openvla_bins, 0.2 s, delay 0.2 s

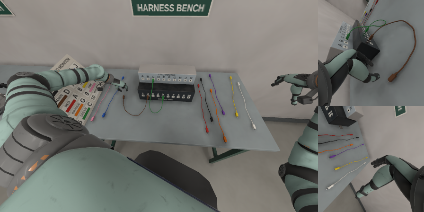R 494 -52 419, 41 50 76, -9 -81 57, 81, tips 13 -10 103, 18 89 104, 3 90 105. L -252 -111 757, 0 41 91, -100 9 -4, 16, tips 12 -20 104, 12 -59 105, 5 -37 62. Base. Head 26 53. Camera 628, -1 -58 -81

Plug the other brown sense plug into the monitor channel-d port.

128 128 128 128 128 128 255 128 128 128 128 128 128 128 128 128 128 132 134 128 128 128 50 128 128 128 128 128 128 128 128 128 128 128 128 128 128
